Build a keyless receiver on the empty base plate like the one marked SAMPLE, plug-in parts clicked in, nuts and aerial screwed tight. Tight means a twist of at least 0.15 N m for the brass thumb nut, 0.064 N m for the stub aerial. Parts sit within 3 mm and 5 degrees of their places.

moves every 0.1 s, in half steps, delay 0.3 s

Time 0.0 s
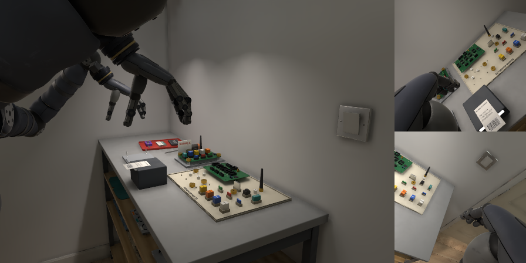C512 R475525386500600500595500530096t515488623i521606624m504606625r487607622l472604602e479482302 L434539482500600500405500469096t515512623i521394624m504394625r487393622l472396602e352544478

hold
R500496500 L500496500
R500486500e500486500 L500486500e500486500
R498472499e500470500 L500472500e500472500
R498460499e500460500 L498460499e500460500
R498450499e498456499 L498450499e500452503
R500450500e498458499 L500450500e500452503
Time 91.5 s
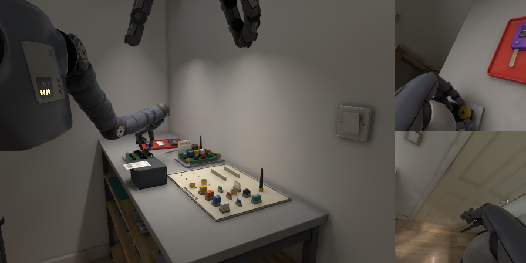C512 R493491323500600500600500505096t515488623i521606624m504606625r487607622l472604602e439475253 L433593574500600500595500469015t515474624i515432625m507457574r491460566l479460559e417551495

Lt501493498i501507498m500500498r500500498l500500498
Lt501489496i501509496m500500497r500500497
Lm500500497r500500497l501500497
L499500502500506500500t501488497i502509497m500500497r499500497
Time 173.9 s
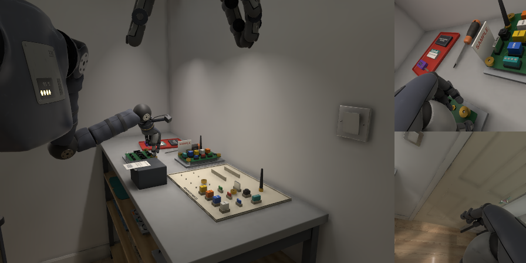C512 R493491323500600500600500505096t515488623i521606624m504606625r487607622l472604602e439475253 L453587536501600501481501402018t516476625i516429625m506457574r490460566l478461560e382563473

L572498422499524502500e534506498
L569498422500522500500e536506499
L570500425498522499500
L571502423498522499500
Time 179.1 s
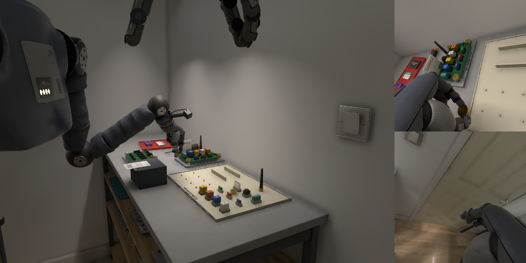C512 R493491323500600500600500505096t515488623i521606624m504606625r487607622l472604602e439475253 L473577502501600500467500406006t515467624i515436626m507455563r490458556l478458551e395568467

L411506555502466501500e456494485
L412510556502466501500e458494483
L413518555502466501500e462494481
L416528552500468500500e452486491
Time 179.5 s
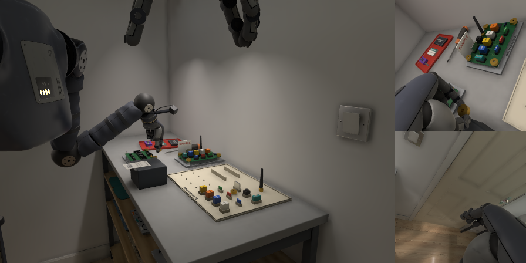C512 R493491323500600500600500505096t515488623i521606624m504606625r487607622l472604602e439475253 L456576512501600499489499401006t515467624i515436626m507455562r489457556l478458551e387567465

L418538548500470500500e446480499
L434544541502474501500e454482498
L461546525502484501500e464484501
L482534511e475486506
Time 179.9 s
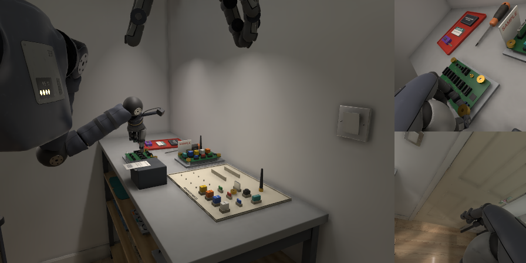C512 R493491323500600500600500505096t515488623i521606624m504606625r487607622l472604602e439475253 L434582525501600499517499401006t515467624i515436626m507455562r489457556l478458551e374564461

L496516502500498500500t500485495i503517494e489492504
hold
hold
hold
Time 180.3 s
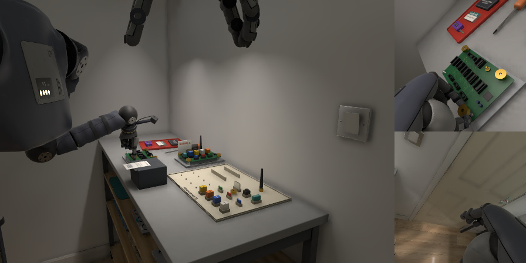C512 R493491323500600500600500505096t515488623i521606624m504606625r487607622l472604602e439475253 L429590528501600500525500403006t515467624i515437626m507455562r489457556l478458551e368561462

Le511508488
L500498500e530522470
Le545530457
L500500500e552528451
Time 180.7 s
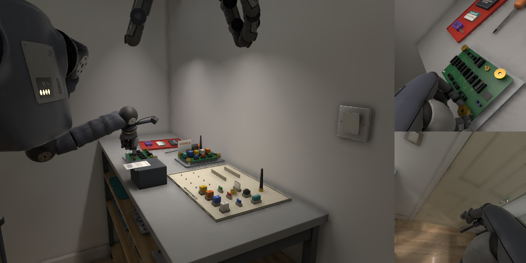C512 R493491323500600500600500505096t515488623i521606624m504606625r487607622l472604602e439475253 L429590528501600500525500403006t515467624i515437625m507455562r489457556l478458551e369562461

Le545522461
hold
hold
hold
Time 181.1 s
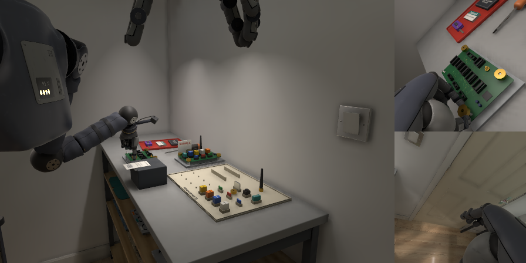C512 R493491323500600500600500505096t515488623i521606624m504606625r487607622l472604602e439475253 L429590528501600500525499403006t515467624i515437625m507455562r489457556l478458551e377567453

hold
hold
hold
L498506499502500501500
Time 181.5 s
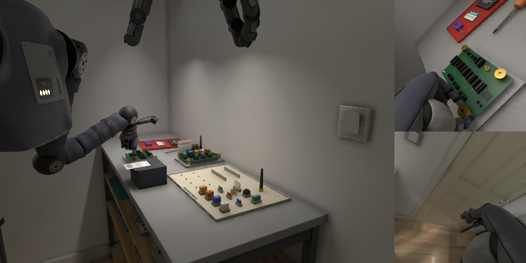C512 R493491323500600500600500505096t515488623i521606624m504606625r487607622l472604602e439475253 L429590528501600500525500403006t515467624i515437625m507455562r489457556l478458551e379568451

L498510499e489494504
L500512497499500502500e487494508
L500512500e491494506
L500512500e490496503
L500510500e492496501
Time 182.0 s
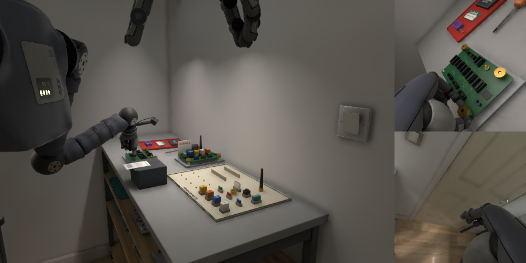C512 R493491323500600500600500505096t515488623i521606624m504606625r487607622l472604602e439475253 L429591528500600500525500403006t515467624i515437625m507455562r489457556l478458551e378568451

L500508500e494498501
hold
hold
hold
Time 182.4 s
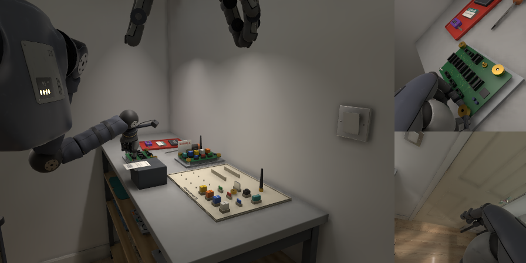C512 R493491323500600500600500505096t515488623i521606624m504606625r487607622l472604602e439475253 L429593528499600500525500403006t515467624i515437625m507455562r489457556l478458551e376566452

L497502500500544500500t501485495i502515495
L497502500500586500500
L496500499498602499500t502486496i502513496e377422540
L497500500498604499500t501486496
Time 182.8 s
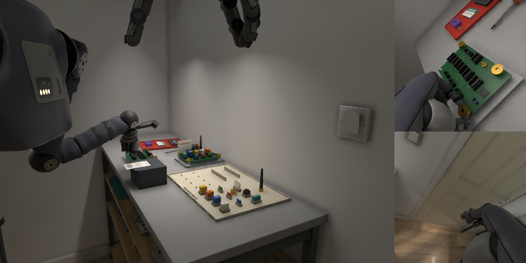C512 R493491323500600500600500505096t515488623i521606624m504606625r487607622l472604602e439475253 L429594528499600500512500401006t515467624i515438625m507455562r489457556l478458551e371565452

L497500500498604499500t500487496
L497500500500596497500t499491497i502511497
L497500500500560497500t499497499i500504499
L498498499t500501500i500499500e490476517
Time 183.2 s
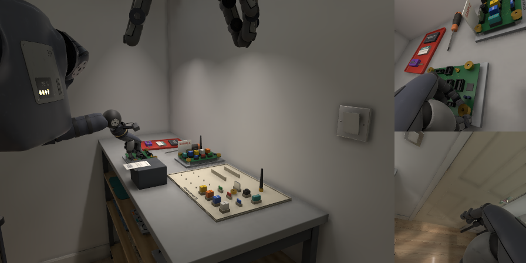C512 R493491323500600500600500505096t515488623i521606624m504606625r487607622l472604602e439475253 L428594528499600500439499421006t517466624i515436625m507455562r489457556l478458551e347545465

L498498499500504500500t500502500i500498500e502504497
Lt500504500i500498500
L500500500t500505500i500497500
Lt499506500i500497500m500501505r500500503l501502503
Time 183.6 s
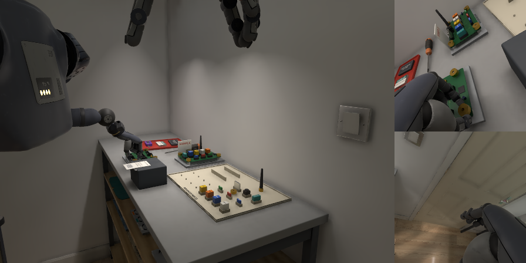C512 R493491323500600500600500505096t515488623i521606624m504606625r487607622l472604602e439475253 L428594528500600500420500440008t517467624i515434626m507455562r489457556l478458551e342535472

Lm500502507r500501503l500501503
Li500500499m500501508r500502507l500501504
Lt499501500m500502504r500501503
L500498500500498500500i500501500m500501503r500500502l501502504
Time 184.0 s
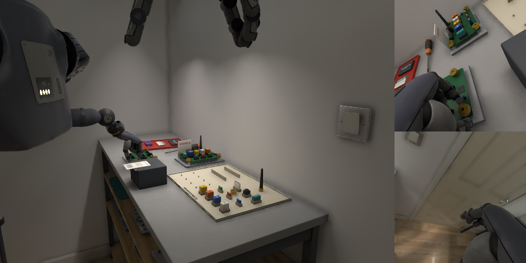C512 R493491323500600500600500505096t515488623i521606624m504606625r487607622l472604602e439475253 L428594528500600500420500440015t516474624i515431626m507456567r490458558l478459553e342536471

L502490501500484500500m500500502r500500502e511528478
L501482498500466500500m500500502l501501503e522550461
L501486498500442500500r500500502e541572446
L501496498500420500500m499499502r500500502l501500502e555574451
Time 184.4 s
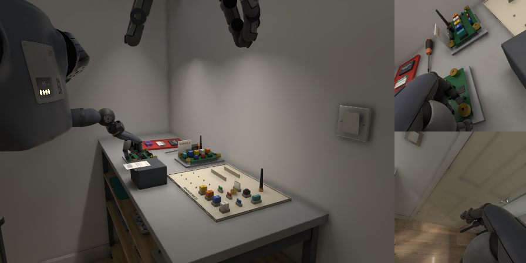C512 R493491323500600500600500505096t515488623i521606624m504606625r487607622l472604602e439475253 L428593528499600500421500438015t516475624i515431625m507458571r490459562l478461557e342536471

L501500498500410500500r500500502e557558478
L503500500502406501500e566552495
L503500502502406501500e573546513
L502500501499408502500e585546517
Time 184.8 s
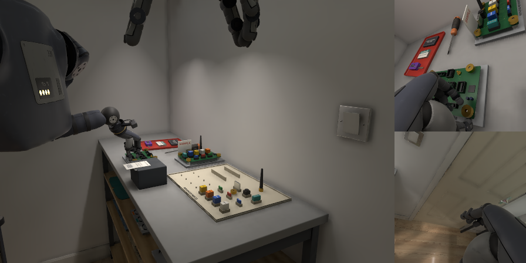C512 R493491323500600500600500505096t515488623i521606624m504606625r487607622l472604602e439475253 L428591528500600500460500409015t515475624i515432625m506457573r490459565l479461559e350549461

L502502501499408502500
L503502500500412503500e606546505
L503510500500430503500
L503516500499454502500
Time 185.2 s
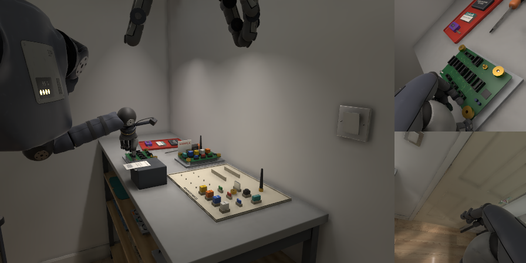C512 R493491323500600500600500505096t515488623i521606624m504606625r487607622l472604602e439475253 L428591528501600500537500407015t515475624i515432625m506457574r490459565l479461560e372563461

L500514500499478502500
hold
hold
Lt500496500i500504500
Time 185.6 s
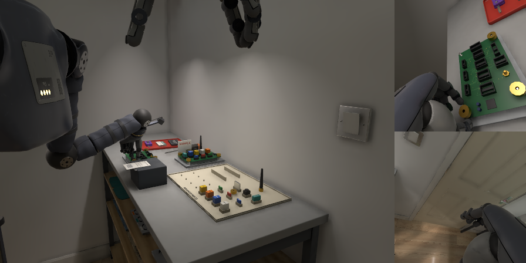C512 R493491323500600500600500505096t515488623i521606624m504606625r487607622l472604602e439475253 L429593528500600500568500427015t515475624i515432625m506457574r490459565l479461560e384567462

Lt500489500i501511500
Lt500496499i500504499l500500499
Lt500499500i500503500
Lt500497499i500505499
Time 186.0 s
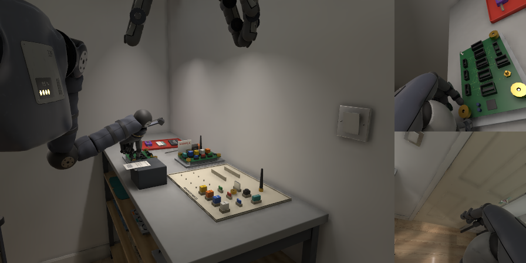C512 R493491323500600500600500505096t515488623i521606624m504606625r487607622l472604602e439475253 L429593528499600500569500427010t515471624i515436626m506457574r490459565l479461560e385568462

Lt500491498i501510498m500500497r500500498l500499498
Lt501486496i502514495r500500497l501500497
Lm500500497l501499497
L500500500500508500500m500500497r500500497
L500500500500546500500i502513496m500500497r500500497l501499498e440482500
